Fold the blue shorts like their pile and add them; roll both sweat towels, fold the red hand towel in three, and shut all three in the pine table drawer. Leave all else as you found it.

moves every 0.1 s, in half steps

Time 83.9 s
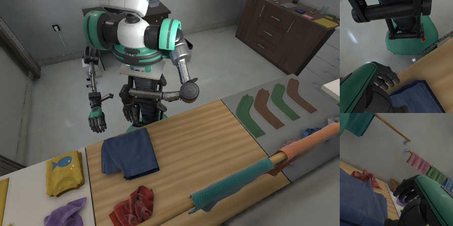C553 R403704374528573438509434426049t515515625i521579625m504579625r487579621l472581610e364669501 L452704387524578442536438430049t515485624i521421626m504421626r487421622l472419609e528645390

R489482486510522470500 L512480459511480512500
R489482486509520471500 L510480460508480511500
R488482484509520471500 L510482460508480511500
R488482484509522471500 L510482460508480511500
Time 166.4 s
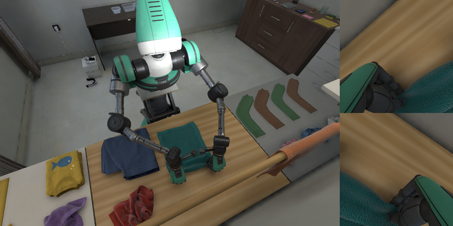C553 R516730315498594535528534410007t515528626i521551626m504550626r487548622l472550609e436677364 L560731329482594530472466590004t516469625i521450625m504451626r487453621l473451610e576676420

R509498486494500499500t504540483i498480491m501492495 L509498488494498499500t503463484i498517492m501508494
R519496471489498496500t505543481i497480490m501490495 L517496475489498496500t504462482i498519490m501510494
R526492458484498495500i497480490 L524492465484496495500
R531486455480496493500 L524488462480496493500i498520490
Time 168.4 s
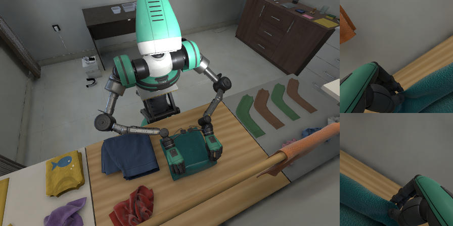C553 R518720317526584453529447420003t516535625i522554627m504552626r487548623l472549609e413686372 L562720333511584447471554579000t517462624i521447626m502451626r487453621l473451610e593690453

R487522537473500490500 L487522537474500492500e495526541
R487522537476500491500 L486524535477500492500m503511494
R488524534480500493500 L489524533481500491500
R490522527486500495500 L489522528485500493500
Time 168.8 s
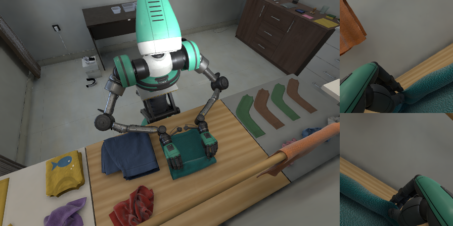C553 R516724324532573440525432431003t516535625i522554627m504552627r487548623l472549609e410692378 L559725340515573434475568569000t517462624i521447626m502451626r487453621l473451610e591695461

R493518520490500497500 L493518520489500496500
R495512514493500498500 L495514514
R496508508 L498508507
hold
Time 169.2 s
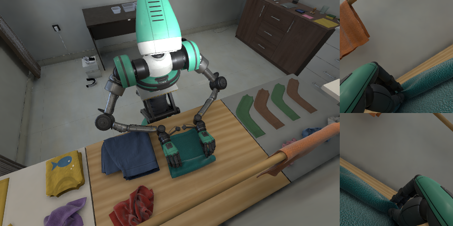C553 R515727327533570436524428434003t516535625i522554627m504552627r487549623l472549609e409694380 L558728343516570430476571566000t517461624i521447627m502451626r487453621l473451610e590697464

hold
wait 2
R498498501t503535484i496475489m501489494r500499499l500501500 L500500503t503467483i497523489m503510494r500499500l499499500
R498498504504502502500t501521492i498490496m501498497r500507500l498508501 L499500506503500500500t501481492i499509496m501500497r499491501l498492501
R498498507510502503500t500499498i499507499m500513499r499518500l498518502e498490494 L499498508510500503500t499504499i500490500m501487500r499480501l498483501
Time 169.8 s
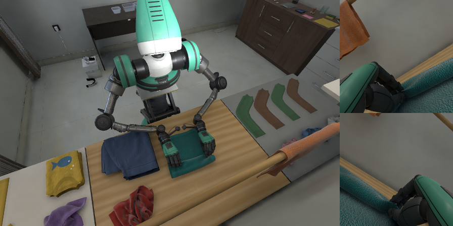C553 R514727328533570436524429434003t516535625i522554627m504553627r487549622l472549609e409694380 L558728344516570430476571566000t518461624i522446627m505450626r487453621l473450610e590697464

R497496510516500505500t499486500i499517500m500518499r500520500l501524500 L497494510516500505500t497518501i499482499m499482500r499476501l500477500
R496494511520500507500t499483500i499517499m500515499r501515499 L496492511522500509500t497522501i499482498m500478500r501485500l501483499
R495492514524500509500t499483500i499516497m500512499r501509499l502510499 L496492511524500509500t498518501i499486498m500485499r501491499l501492499
R497484510528500511500t500494500i500506499m500505500r501506499l501504499 L496484508527500510500t500507500i499495499m500494499r501496499l501495499
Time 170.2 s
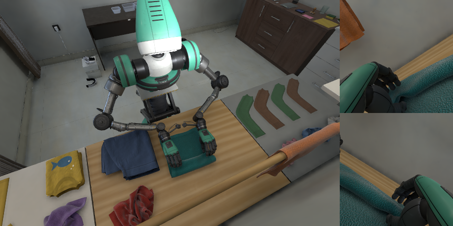C553 R513727331528580447527441424036t515521624i521573626m504571625r487570622l472574609e408691378 L557727347512580442472559576037t515479624i521427625m504427625r487429622l472427610e593694463

R498478504531500512500i500501499l500502500 L498478504531500512500t500501500i500499500
R501474494532500513500i500498501r500502500 L502472496534500512500i500501501
R504472485534500512500t500502500 L505472486535500514500t500499500
R509480478535500514500t500501500e523470471 L506480478535500514500e506468451
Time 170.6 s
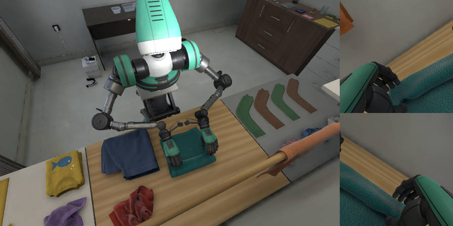C553 R513722331521592468531463413039t515520624i521574626m504574625r488574621l472576609e410686374 L557723347505593462467537587039t515480624i521426625m504426625r488426622l473424609e595688457

R510490473535500514500e530472470 L508490474534502512500
R511496472534500512500 L508498474534502512500
R510498470534500512500 L510498473535500514500
R512498469534500512500 L510498473534500512500
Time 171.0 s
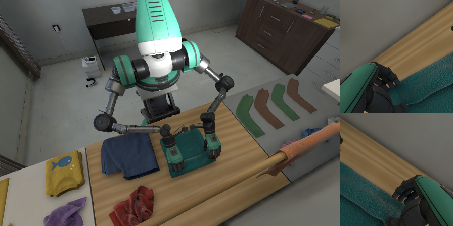C553 R515721326512599493534489407038t515520624i521573626m504574625r488574622l472576609e417681368 L559722342496599487466511593039t515480624i521427626m504426625r488426622l473424609e594683446

R512500469534500512500 L510500473534500512500
R512506469534500512500 L510506470534500512500
R511512467532500513500 L512510469534500512500
R512516466531500512500 L510516470534500512500
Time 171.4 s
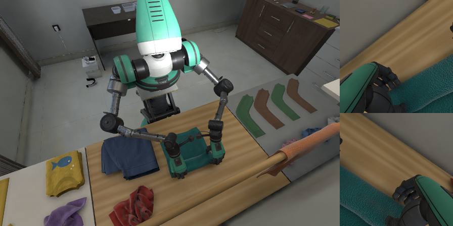C553 R517722320502598518534516407038t515520624i521573626m504574625r488574622l472576609e428678365 L561723337487598512466484593039t515480624i521427626m504426625r488426622l473424609e588680434

R512518469530500510500 L510518473530500510500
R506512481520500507500 L505512484519500506500
L504504495
hold
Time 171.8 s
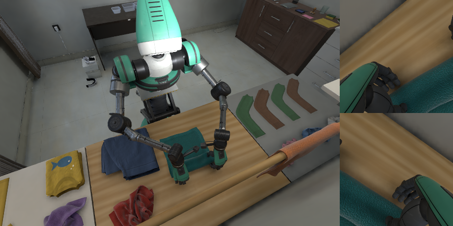C553 R519725316497594533533532411038t515520624i521573626m504574625r488574622l472576609e437676364 L562725333481594527468468589039t515480624i521427626m504426625r488426622l473424609e582677425

hold
R495508504500500500500t500497500i500503500m500502500r500503500l500503500 L496508498501498502500t500501500i500499500m500499500r500499500l500499500
R491516504503500500500t500495500i500505500m500505500r500505500l500505500 L494518495
R486520505504500502500 L491520494504500502500
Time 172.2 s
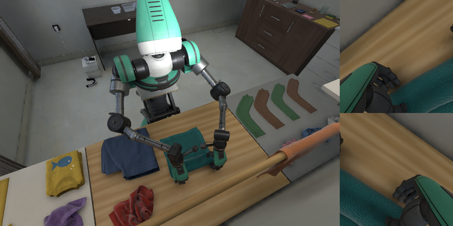C553 R518726317497594533533532411043t515518624i521576626m504576625r488576622l472579609e436677364 L561727333480594527467468589040t515480624i521426626m504426625r487426622l473424609e581678425

R488516507504500502500 L492518496
R492510506 L494510499503500500500
hold
L500498500
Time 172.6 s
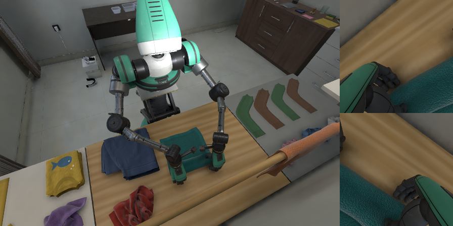C553 R516729318496594535532534412048t515515624i521578626m504579625r488579621l472581609e435678365 L560730332480593529467465588040t515481624i521426626m504425625r487426622l473423609e579678423

hold
Rt500504500i500497500m500497500r500497500l500498500 Lt500497500i500504500m500502500r500503500l500503500
Rt500506500i500494500m500495500r500495500l500496500 L500500500t500495500i500506500m500504500r500505500l500505500
R500500500m500495500l500496500 Lt500495500i500506500m500504500r500505500l500505500
Rt500504500i500494500m500495500r500495500l500496500 Lt500495500i500506500m500504500r500505500l500505500
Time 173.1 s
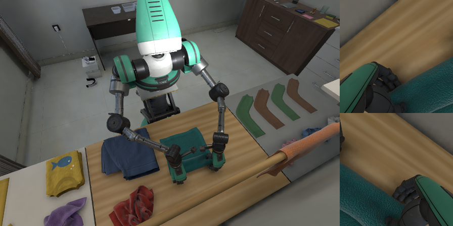C553 R516729318496594535532534412038t515520624i521573626m504574625r488575622l472577609e435678365 L560730332480593529467465588032t515477624i521431626m504429625r488430622l473428609e579678423

Rt500504500i500494500m500495500r500495500l500495500 Lt500496500i500506500m500504500r500505500l500505500
Ri500494500m500495500r500495500 Lt500496500i500506500m500504500r500505500l500505500
Rt500503500i500494500m500495500r500495500l500495500 L500500500t500495500i500506500m500504500r500505500l500505500
Rt500504500i500494500m500495500r500495500l500495500 Lt500495500i500507500m500504501r500505500l500505500
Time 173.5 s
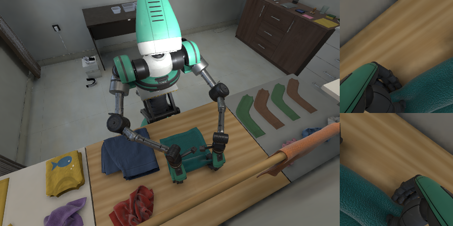C553 R516729318496594535532534412029t515524624i521566626m504569625r488569622l472572609e435678365 L560730332480593529467465588023t515473625i521437626m504433625r488436622l473433609e579678423

Ri500494500m500495500r500495500l500495500 Lt500495500i500507500m500504501r500505500l500505500
Rt500504500i500493500m500495500r500495500l500495500 Lt500494500i500508499m500505500r500505500l500505500
Rt500504500i500493500m500494500r500495500l500494500 Lt500493499i500509499m500506499r500505500l500505500
Rt500504500i500493500m500494500r500495500l500494500 Lt500492499i500509499m500506499r500505500l500505500
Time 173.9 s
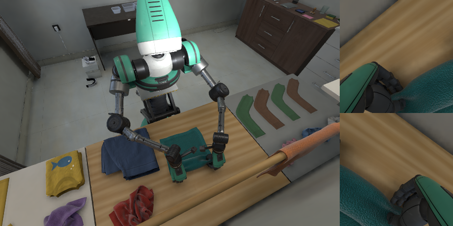C553 R516729318496594535532534412018t515528624i521559626m504562626r488563622l472566609e435678365 L560730332480594529467465588016t515471625i521443627m504439625r487441622l473440609e579678423

Rt500505500i500493500m500494500r500495500l500494500 Lt500497499i500509498m500505500r500506500l500505500
Rt500505500i500493499m500494500r500495500l501494500 Li499504498m500505500r500506500l500505500
Rt500505500i500492498m500494500r500495500l501494500 Lm500505500r500506500l500505500
Rt500505500i500493498m500494500r500495500l500494500 Lm500506499r500506499l500505500
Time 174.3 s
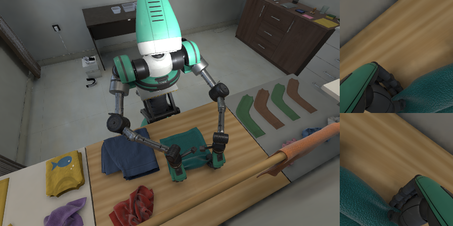C553 R516729318496594535532534412006t515532625i521551626m504555626r488557622l473558609e435678365 L560730332480593529467465588012t515472625i521446626m504444626r487448622l472446609e579678423

Rt500506500m500494500r500495500l500494500 Lm500506499r500506499l500505500
Rt500507499m500493499r500495500l500494500 Lm500506499
Rt500505499i500497499m500498499r500494500l500494500 Lm500506499
Rt501518494i499490496m501495497r500495500 Lm500506499
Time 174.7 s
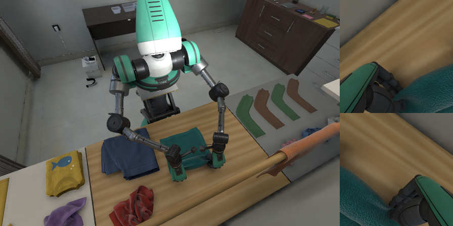C553 R516729318496594535532534412003t516533626i521551626m503550626r487551622l472551610e435678365 L560730332480593529467465588011t515473625i521445626m504449626r487453622l472451609e579678423

Rt503531487i498483492m501492495 Lt501481495i500508497m501504498
Rt504539481i497478490m501489494 Lt503468489i499515494m501507496
Lt505458482i499520491m501509494
hold
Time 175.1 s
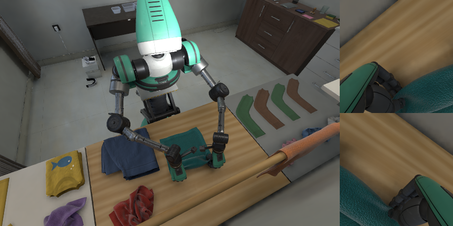C553 R516729318496594535532534412000t515535625i521550625m502549625r487547622l472548610e435678365 L560729332480593529467465588006t514469625i520447625m503448626r487452622l472451609e579678423

R500502500 L500502500t505462483i499520491m501511494
L500504500m502512494
R500502500t504538481 Lt506462483i500521491m503513494
R500502500 L501504502t505461482i498521490
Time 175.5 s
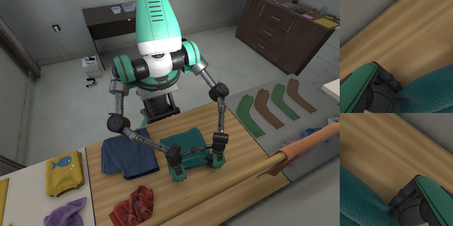C553 R516729318496594535532534412000t515535625i521550626m502548625r487547622l472548610e435678365 L560730332480593529467465588006t515469625i521447626m503448626r487452622l472451609e579678423

hold
R500504500 L500506500
hold
L500506500
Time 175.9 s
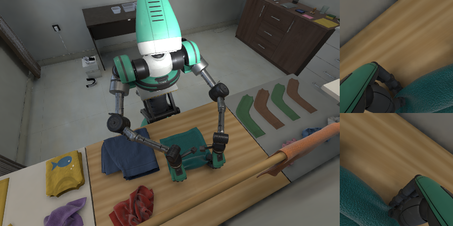C553 R516730318496594535532534412000t515535625i521550626m502549625r487547622l472548610e435679365 L560730332480594529467465588006t516469625i522448626m508448627r487452622l472451609e579678423

R500502500
L498508501
R500504500
hold
L501508502
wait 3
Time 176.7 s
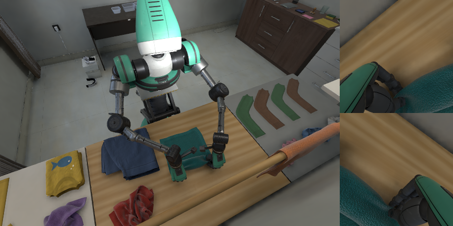C553 R516730318496594535532534412000t515535625i521550626m502549625r487547622l472548610e435679365 L560730332480594529467466588006t516469625i522448626m508448627r487452622l472451609e579678423

R504502485496500498500 L505508486496500498500
R512498469490500497500e510490497 L512504469490500497500
R518494454484500495500e516486495 L518500454484500495500
R521490447480500493500m503490495 L522494449480500493500i497521490
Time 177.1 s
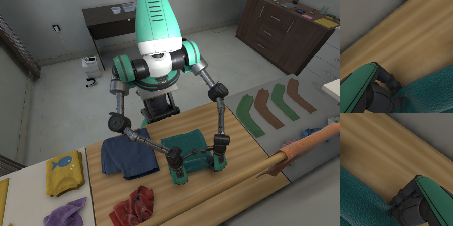C553 R518729312498596529533528410000t515535625i521550626m502549625r487547622l472548610e438677364 L562730327482595524467471590006t516469625i522447626m508448627r487452622l472451609e577677421

R518486454478500491500 L518490454478500491500
R514482465478500491500 L516486464476500491500
R507480480477500492500 L509482478476500491500
R504478495476500491500 L504480492476498491500e529504526
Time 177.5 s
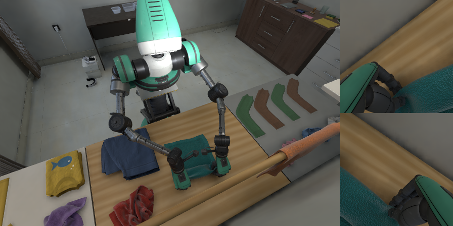C553 R521726304504599514534512407000t515535625i521551626m503549625r487547622l472548610e437677364 L566727318488599508466488593005t516468625i522447626m508448627r487452622l472451609e577677421

R497474510473500490500 L498474507473498490500
R491472522472500489500 L493470520470500490500
R489476528472500489500 L489472528470500490500
R488480531472500489500 L490480530472500489500
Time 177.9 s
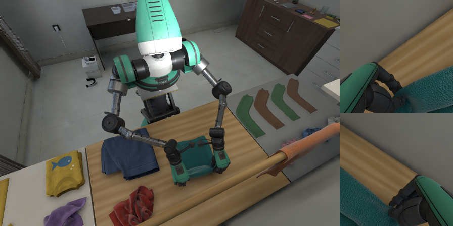C553 R520721306512599493534490407000t515536625i521551626m503549626r487547622l472548610e427679365 L565722321496599488465510593005t516467625i522446626m509447628r487451622l472451609e585680431

R488486531473500490500i497477489 L490486530472500489500
R488492531473500490500e458512514 L488492531473500490500
R489496533472500489500t504537482e461514514 L488494531471500491500
R489498533472500489500e464518519 L489498533470500490500r501502499
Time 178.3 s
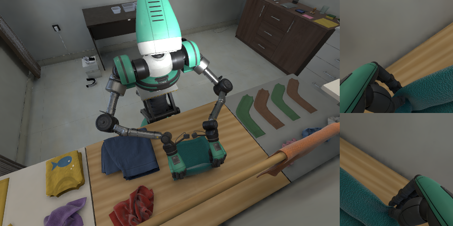C553 R518718312519594472532468411000t516536625i522551626m503549626r487547622l472548610e418682368 L563719326503594467467532589005t516466624i522446627m509447628r487451622l472451609e591684441

R488502534473500490500e468522521 L488502534472500489500m496515492
R488506534472500489500e471522524 L488506534472500489500
R486514535472500489500 L488514534472500489500i497524489m498516491
R487516537472500489500 L488516534472500489500
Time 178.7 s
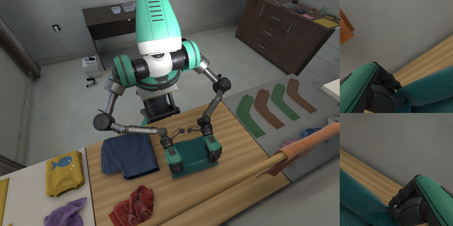C553 R516719318526585454529447420000t516536625i522551626m503549626r487547622l472548610e411687373 L560720333510585448471552580005t516466624i522445627m502446628r487451623l472451609e592690451

R487520537474500492500 L486520535473500490500
R487522537477500492500 L487522537476500491500
R489522533480500493500 L488524534480500493500t502463483e495520534
R490524530485500493500 L489522528484500495500
